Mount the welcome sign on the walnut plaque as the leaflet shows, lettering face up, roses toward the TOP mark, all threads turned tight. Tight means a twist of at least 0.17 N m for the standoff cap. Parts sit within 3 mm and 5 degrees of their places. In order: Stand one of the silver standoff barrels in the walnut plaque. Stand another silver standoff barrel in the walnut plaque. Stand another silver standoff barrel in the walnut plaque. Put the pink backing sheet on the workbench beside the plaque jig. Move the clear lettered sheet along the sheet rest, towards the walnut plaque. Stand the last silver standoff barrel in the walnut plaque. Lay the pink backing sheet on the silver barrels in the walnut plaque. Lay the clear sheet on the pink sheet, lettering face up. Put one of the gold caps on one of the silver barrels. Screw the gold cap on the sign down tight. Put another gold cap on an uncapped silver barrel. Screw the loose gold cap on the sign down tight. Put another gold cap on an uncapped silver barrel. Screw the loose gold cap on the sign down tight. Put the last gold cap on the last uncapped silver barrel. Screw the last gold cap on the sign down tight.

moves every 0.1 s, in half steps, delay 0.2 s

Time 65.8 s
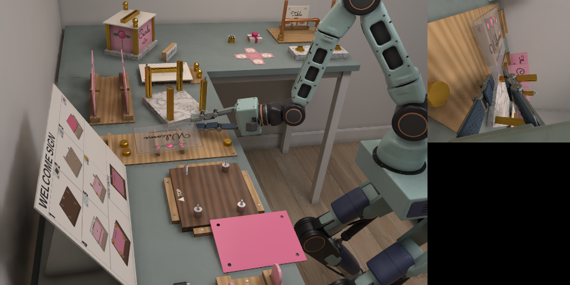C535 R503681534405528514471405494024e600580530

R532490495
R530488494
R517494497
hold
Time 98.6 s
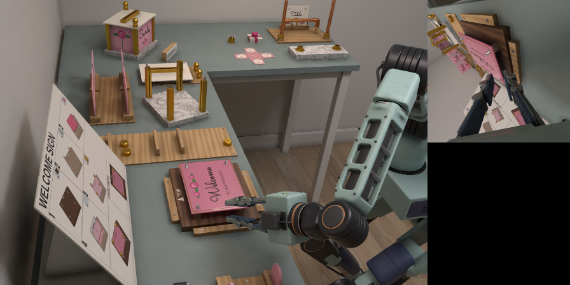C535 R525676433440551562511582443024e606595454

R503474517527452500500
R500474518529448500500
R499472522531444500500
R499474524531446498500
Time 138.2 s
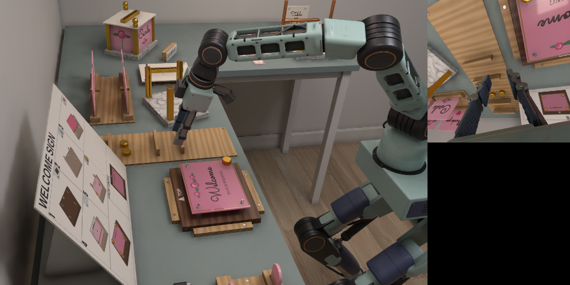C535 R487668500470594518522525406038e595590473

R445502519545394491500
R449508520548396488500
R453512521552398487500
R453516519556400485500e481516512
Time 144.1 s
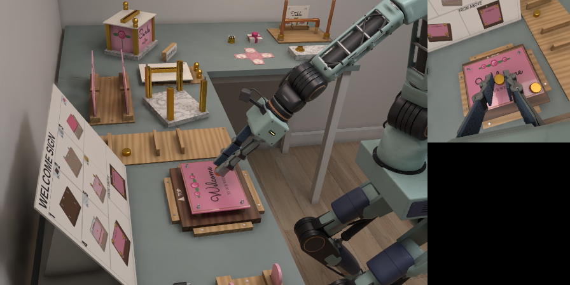C535 R520668465439579491486500599024e630565497

R565502453500484498500
R546502467500488498500
R527502481
hold
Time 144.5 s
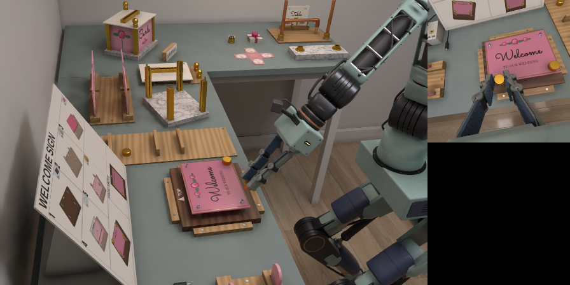C535 R536668453440579483472499596024e639563502

hold
hold
hold
hold
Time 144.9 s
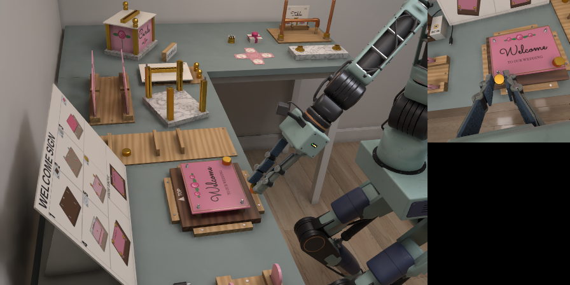C535 R539668451441579482471500596024e640563503

R479508491
R461518483
R463522484
R478518489
R491516496
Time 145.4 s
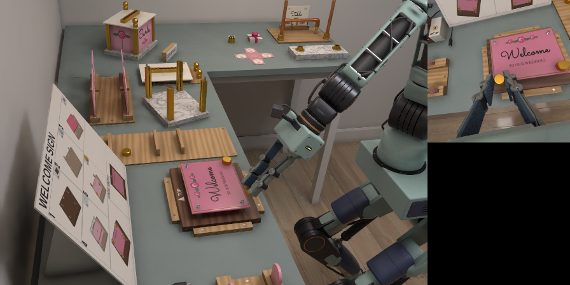C535 R536669450441579482471500596024e636564499

R498518500
hold
hold
hold
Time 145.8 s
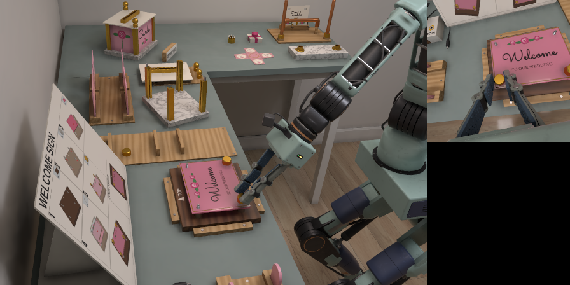C535 R531674448441579482471500596024e632565495

R500504500500500500511
hold
hold
hold
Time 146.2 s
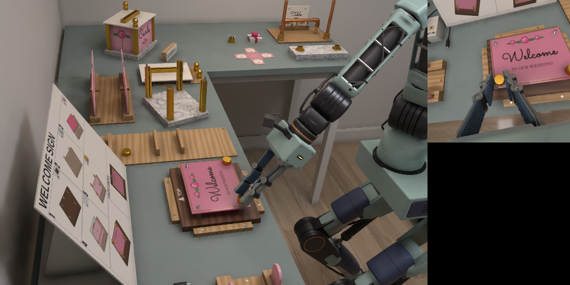C535 R531674448441579482471500596025e632565495

R498500502504500493500
R497500503507502479500
R496502501509504467500
R498504498511504457500e451516479
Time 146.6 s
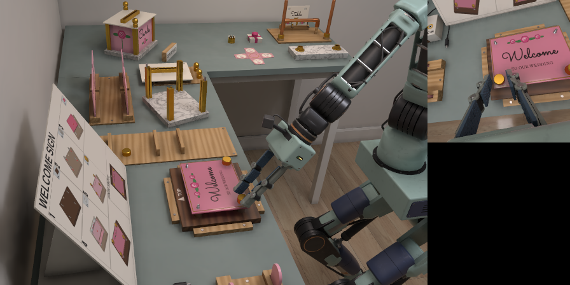C535 R531675448441579482471500596035e632565495

R499504496512504452500
R499502496512502452500
R498504500512504453500
R498504500511504459500
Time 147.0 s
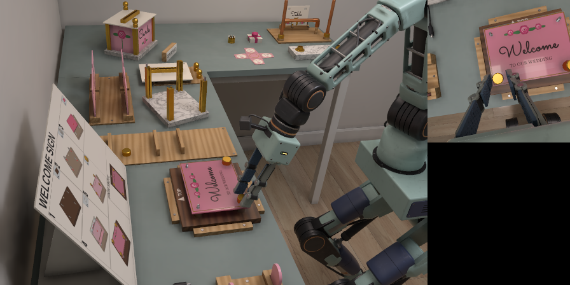C535 R531675448464593490473500596035e621569491

R500502502509502469500
R500500502505500485500
hold
hold
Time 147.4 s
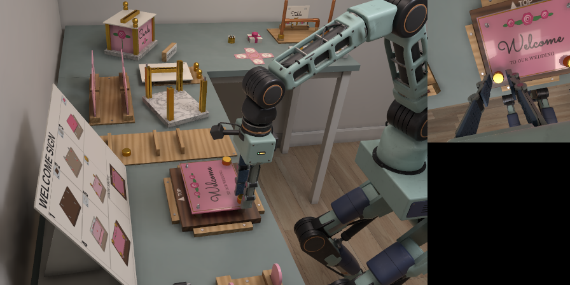C535 R530675448496600499475500597035e606577486

hold
R500500500500500500478
hold
hold
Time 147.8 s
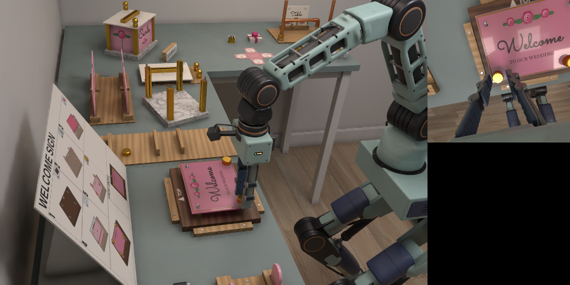C535 R530675448500600500475500597035e605578485

hold
hold
hold
R500500502500512500500
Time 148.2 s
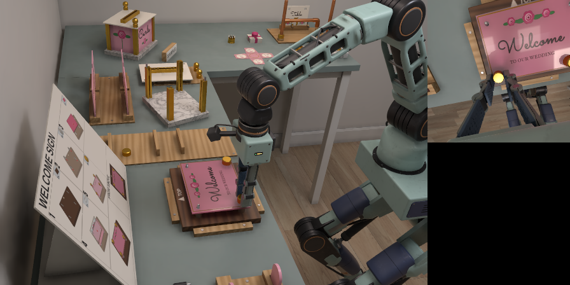C535 R530675448500600500475500597023e604578485

R500500502500556500500
R500500502500598500500
R499500504502618500500
R499500504502622502500e514502474
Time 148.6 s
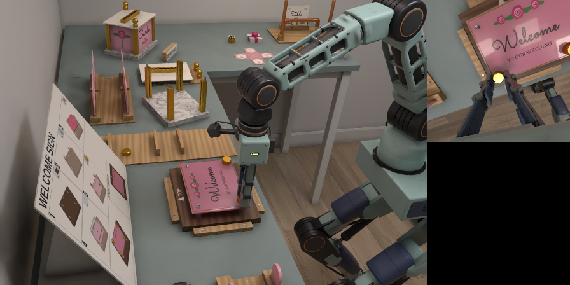C535 R530675448500600500502500600023e605578484

R499500506502624502500
R501500506502622500500
R501500506502620500500
R501500506502620500500
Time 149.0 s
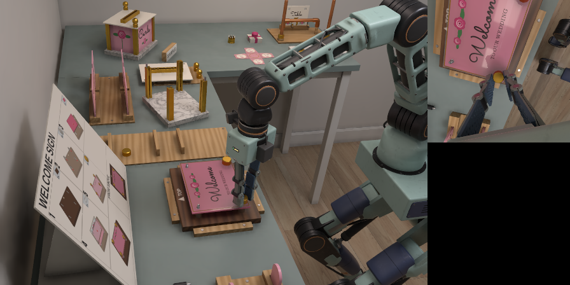C535 R530675447500600499573500569023e607578480

R502498509502624500500e514504474
R502498509502624500500e515504470
R504498509502622500500e514504472
R505498507502622500500
